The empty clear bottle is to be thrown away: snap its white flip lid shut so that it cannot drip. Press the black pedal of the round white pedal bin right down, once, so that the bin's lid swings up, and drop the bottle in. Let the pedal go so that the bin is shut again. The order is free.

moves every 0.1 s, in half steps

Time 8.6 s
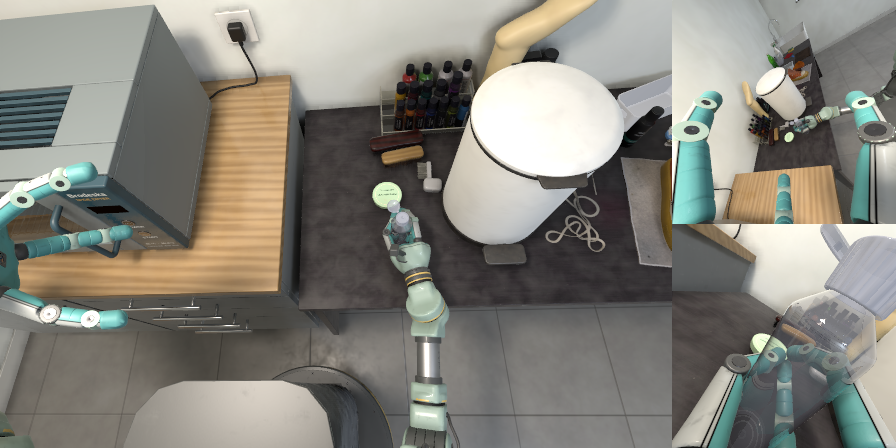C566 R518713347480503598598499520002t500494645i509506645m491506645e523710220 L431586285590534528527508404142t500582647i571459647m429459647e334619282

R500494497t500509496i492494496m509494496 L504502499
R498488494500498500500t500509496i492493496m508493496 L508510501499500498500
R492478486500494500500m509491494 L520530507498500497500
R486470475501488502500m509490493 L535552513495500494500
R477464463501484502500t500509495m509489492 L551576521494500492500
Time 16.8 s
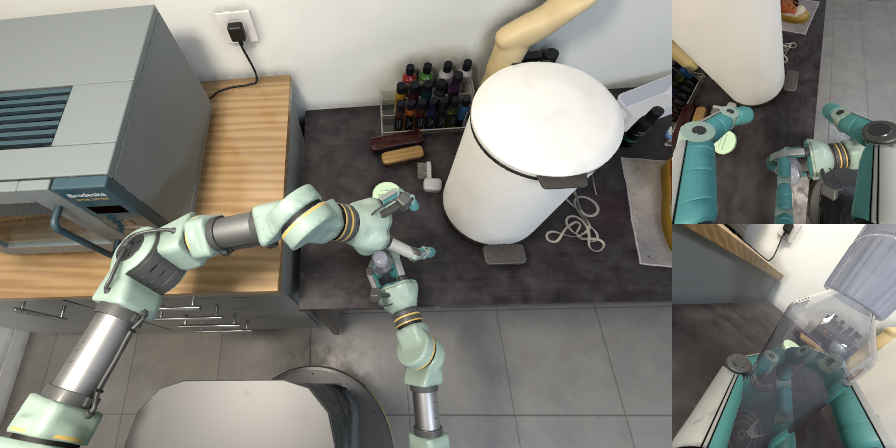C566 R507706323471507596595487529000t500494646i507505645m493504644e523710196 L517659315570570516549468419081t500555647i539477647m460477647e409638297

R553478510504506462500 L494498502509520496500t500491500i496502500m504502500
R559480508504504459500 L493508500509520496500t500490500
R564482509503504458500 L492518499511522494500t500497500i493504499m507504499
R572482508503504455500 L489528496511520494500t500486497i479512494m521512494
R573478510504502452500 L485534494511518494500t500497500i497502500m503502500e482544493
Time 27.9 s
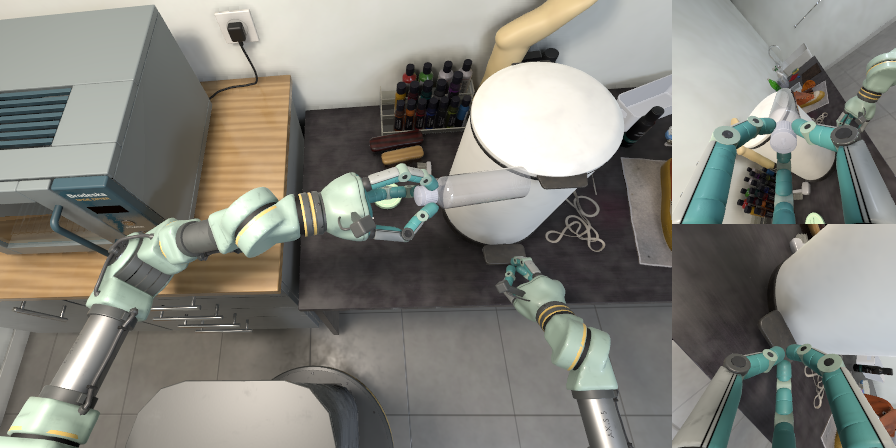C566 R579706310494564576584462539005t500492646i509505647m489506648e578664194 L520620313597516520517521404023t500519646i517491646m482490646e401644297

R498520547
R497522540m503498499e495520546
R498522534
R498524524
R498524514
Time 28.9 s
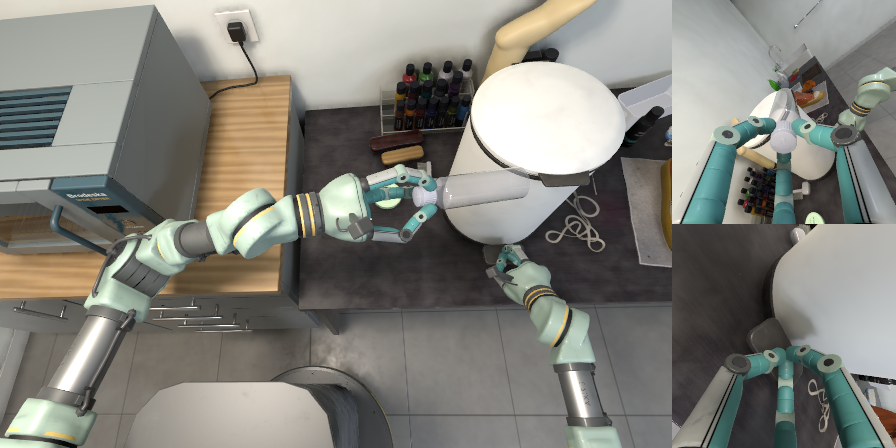C566 R578715320494563578584461538000t500495645i508506647m494506646e576670204 L519620312597516520517521404023t500519646i517491646m482490646e401644297

R500546497t500494504m499495501
R502548496t500491506m498492501
R502548496t500488506m497490500
R500542497t500486507m496490500
R500536497t500484506m497494499
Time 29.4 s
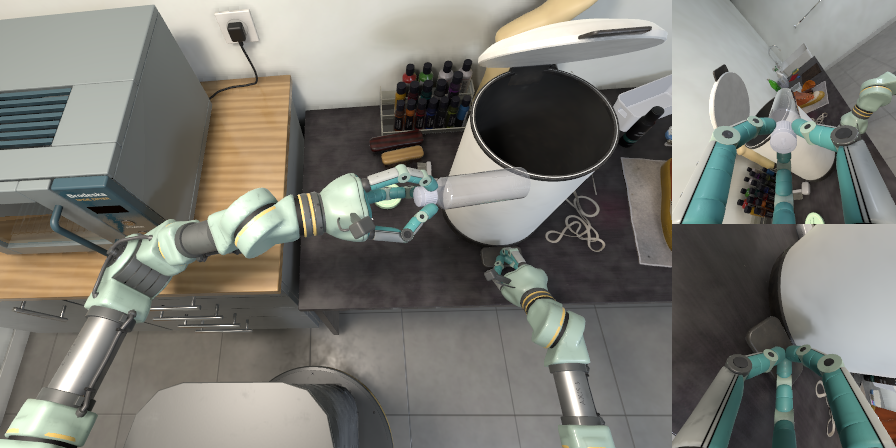C566 R579720320494563578584461538000t500493647i508505647m494503647e575672205 L520620312597516520517521404023t500519646i517491646m482490646e401644297

Rt500484505m496494498
Rt500485504m497498499
Rt500487503m500500499
Rt500489503m501502500
Rt500491503m502504500
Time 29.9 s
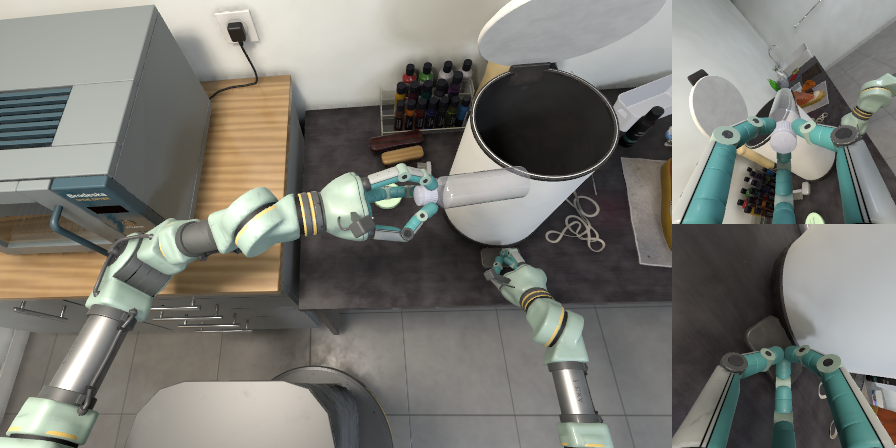C566 R579721320494563577584461538001t500491645i507505647m493503646e575673205 L520620313597516520517521404023t500519646i517491646m482490646e401644297

R495514494497500500500t500493504m502504501 L499498498
R495514494t500494505 L504498502502498499500
R495516494t500497504m501500500 L513500510504496499500
R498516494t500498504m500498500 L528504527508492501500
Rt500495504m500497499 L526506528508494501500
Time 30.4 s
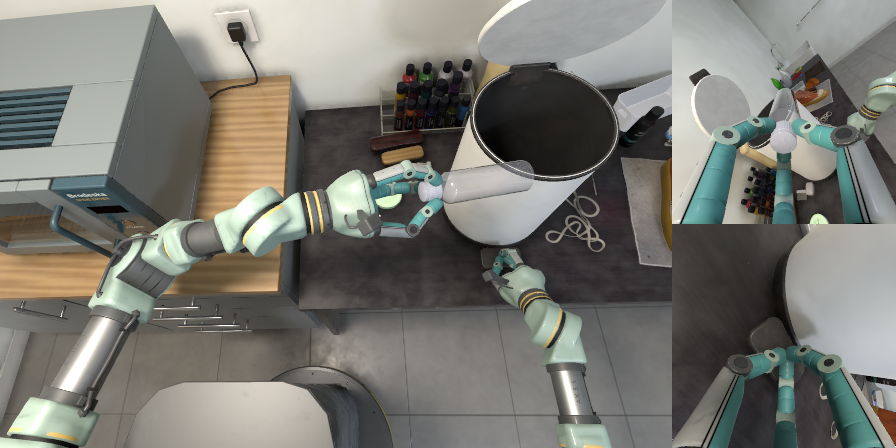C566 R578721320494563577584461538000t500495646i508506647m494507647e574673205 L522621315596515523519524405023t500519646i517491646m482490646e403644297

Rt500493505m499494499 L517504519
Rt500490504 L505500506
Rt500488503m500496499
R500498500500500500500t500489502m500498500
Rt500490501m500497499
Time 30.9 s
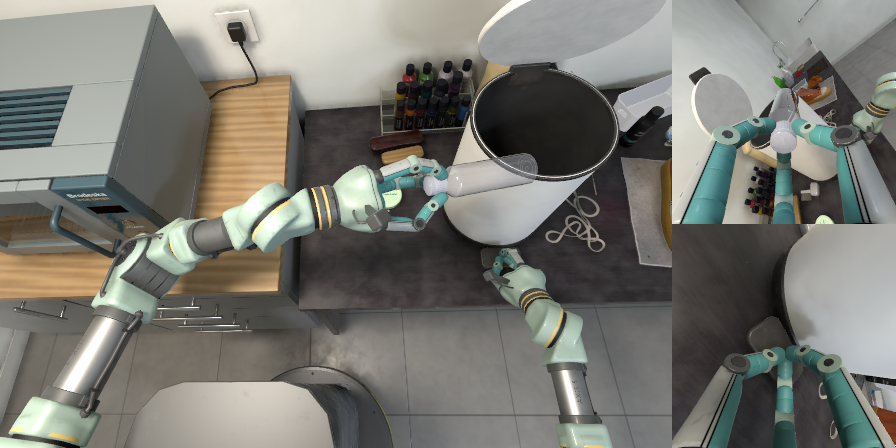C566 R579721320494563578584461538001t500492646i508505647m493505647e574673205 L524621317596515524520525405023t500519646i517491646m482490646e405644297

Rt500489502m500496499 L499498498
Rt500491503i499499500
Rt500494504
Rt500500503m501501500
Rt500506501
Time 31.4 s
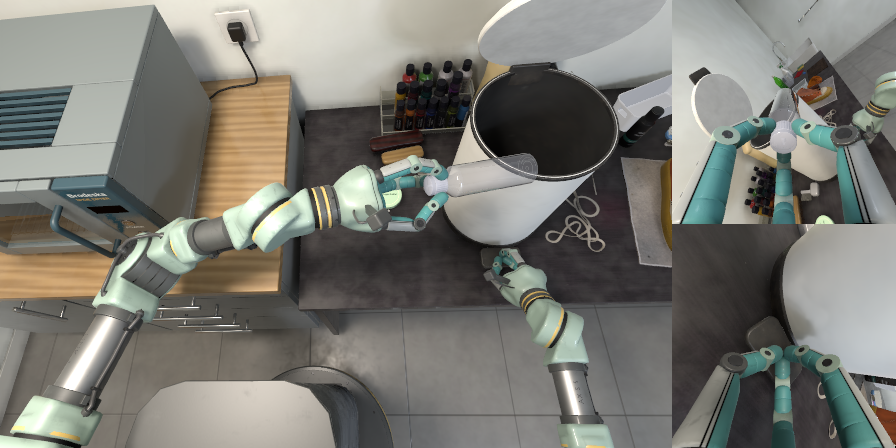C566 R579720320494563578584461538002t500490647i507504647m493503646e575673205 L524621317596515524520525405023t500519646i517491646m482490646e405644297

Rt500506501 L499498498
Rt500507500
hold
Rt500502498 Li485506493m515508493
Rt500497498m501498499 L500498500
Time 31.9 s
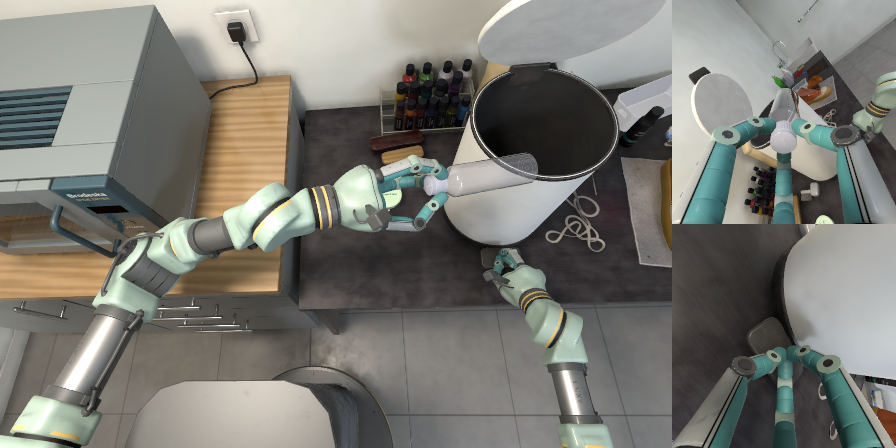C566 R578721320494563578584461538000t500495647i508506648m492506647e574673205 L524621317596515524520525405023t500519646i516490646m482490646e405644297

Rt500493499 L506498505503498500500
Rt500493499 L518502517506496501500
Rt500492500 L534506535512490503500
L551512554516486505500
Rt500496502 L569518571522482509500
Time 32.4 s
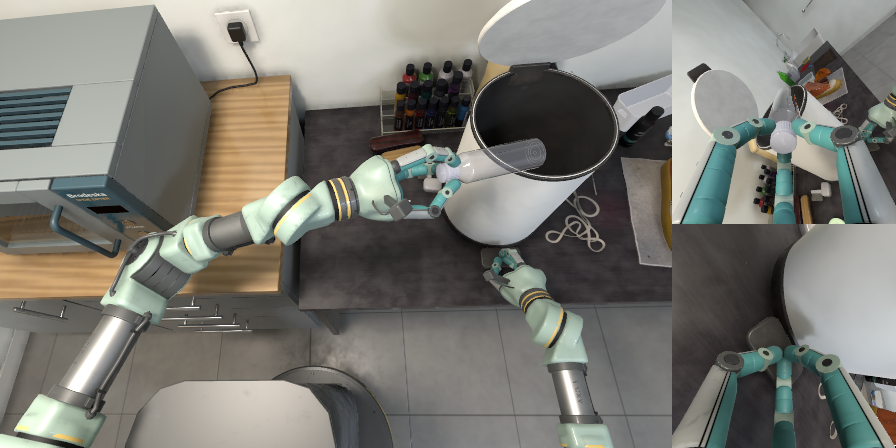C566 R579721320494563578584461538003t500489645i508504647m493504647e574673205 L531623325594515531525532409023t500518646i516490646m482490646e410642296

Rt500502503 L577524577523480510500t499489495i484509491m518509491
Rt500506502 L575528576521480514500t499488494i482510490m520510489
Rt500506501 L565528566518484514500t499486493i480511488m522511488
Rt500507501 L550522552512486513500
Rt500504500 L533518537510490510500
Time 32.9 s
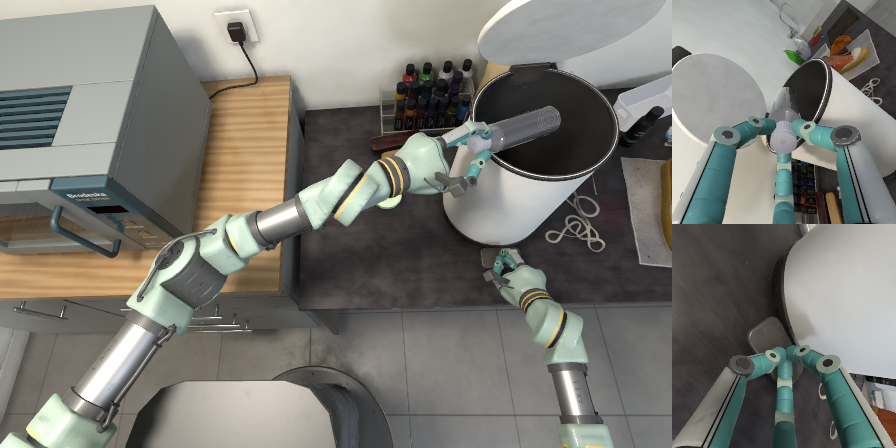C566 R578721320494563578584461538000t500495647i508506648m492506647e574673205 L545629340588519544531547417022t500518645i516491646m482490646e428636291

Rt500501500 L520510523e535470486
Rt500496499 L508504511502496503500e521472494
Rt500493500
Rt500493499 L499498498
Rt500492499
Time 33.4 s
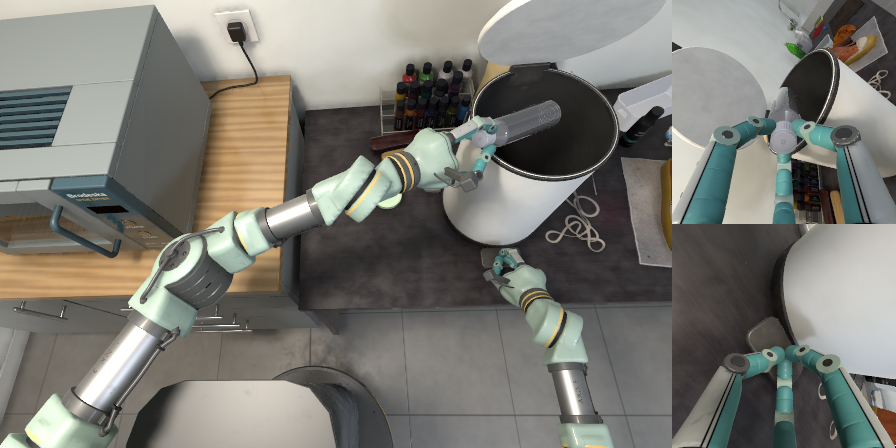C566 R579721320494563578584461538002t500492646i508505647m493505647e574673205 L547631343586520546532549419022t500518645i516491646m482490646e432631290

Rt500493500
Rt500495502
Rt500499504m501499500 L496496495
Rt500506502 Lt500497498i491505495m510505495
Rt500506501 Lt500509500i505497500m495497500
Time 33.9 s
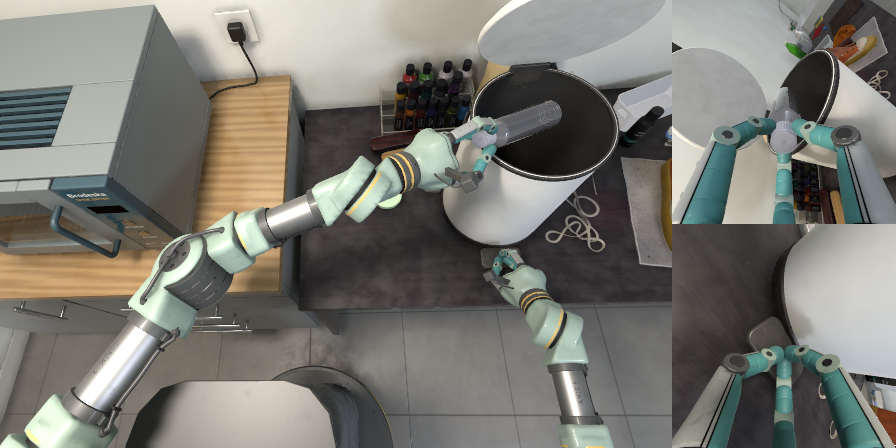C566 R578721320494563578584461538001t500492647i508504647m493504647e575673204 L547631343586520546532549419023t500519646i517491646m482490646e432631290

Rt500507501m501500500 Lt500507499i504497499m496498499
Rm500499499 Lt500506498i504497499m496497499
Rt500502500 Lt500510501i505496500m495496500
Rt500497499 Lt500513502i507496501m493495501
Rt500493500 Lt500515503i508495502m492495502
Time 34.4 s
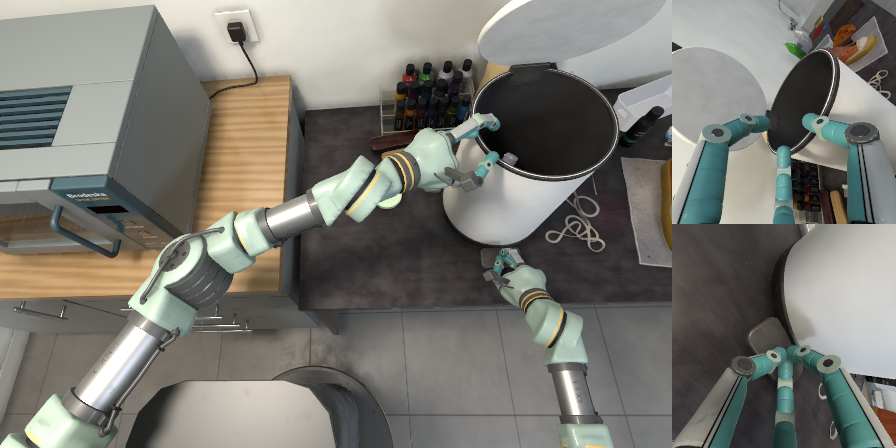C566 R579721320494563578584461538001t500495647i508506648m492506647e575673205 L547631343586520546532549419045t500535646i524486646m475485646e432631290

Rt500493500 Lt500514501i509495501m491495501
Rt500493499 Lt500511500i508496501m492496501
Rt500492499m501499500 Li508496500m492496500
Rt500493500m501499500 Lt500504500i508496500m492496500
Rt500496502m501499500 Li508496500m493496500
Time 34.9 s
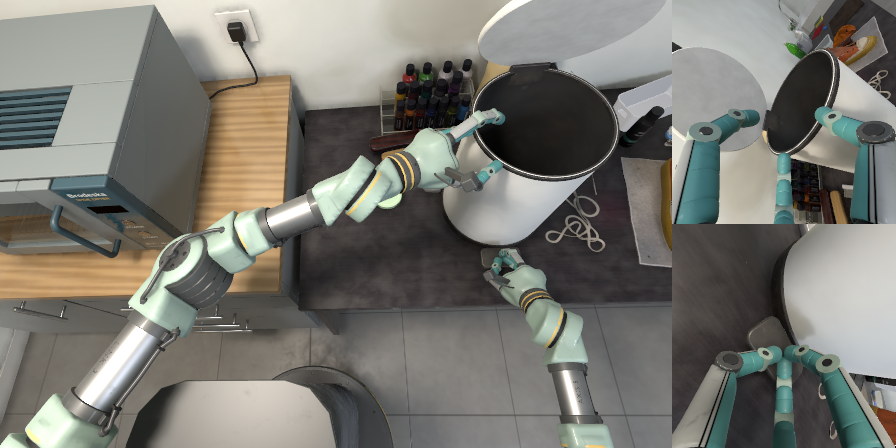C566 R579721320494563578584461538003t500489644i508504647m493504647e574673205 L547631343586520546532549419072t500548647i536479647m463479647e432631290

Rt500502503 Li508496500m494496500
Rt500506502
Rt500506501 Li503498500
Rt500507501
Rt500505501
